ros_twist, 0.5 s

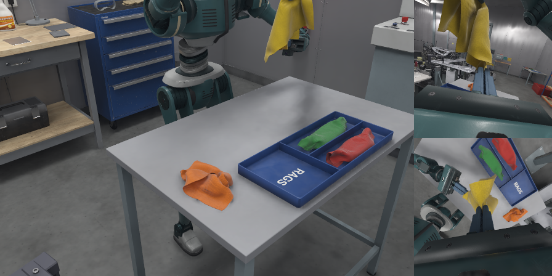R 483 -54 474, 1 6 -100, 89 -45 -2, 2. L 426 -9 309, 29 -93 22, -95 -30 -2, 2. Base. Camera 1202 -1049 665, -65 58 -49, 67 74 -2

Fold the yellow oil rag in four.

right_twist: {linear: {x: -0.014, y: -0.067, z: -0.043}, angular: {x: 0.18, y: -0.03, z: 0.18}}
right_gripper: {position: 0.000}
left_twist: {linear: {x: 0.008, y: 0.037, z: 0.046}, angular: {x: 0.55, y: 0.14, z: -0.13}}
left_gripper: {position: 0.000}
cmd_vel: {linear: {x: 0.000, y: 0.000}, angular: {z: 0.000}}
